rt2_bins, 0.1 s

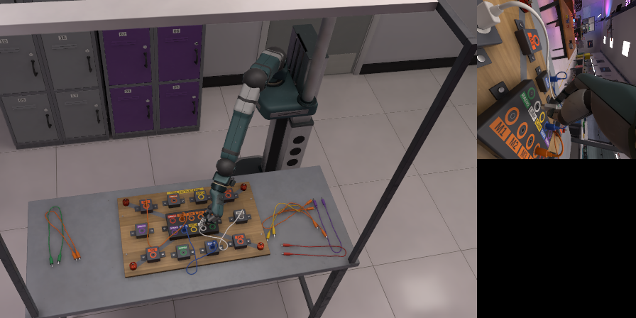R 486 608 85, 58 7 -81, -4 100 6, 0, tips 15 38 123, 16 57 124, 7 45 62. Base. Camera 790 1686 1846, -22 -60 -77, -97 24 10

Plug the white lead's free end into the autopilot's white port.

0 128 128 127 128 128 128 255 128 128 128 128 128 128 128 128 128 128 128 128
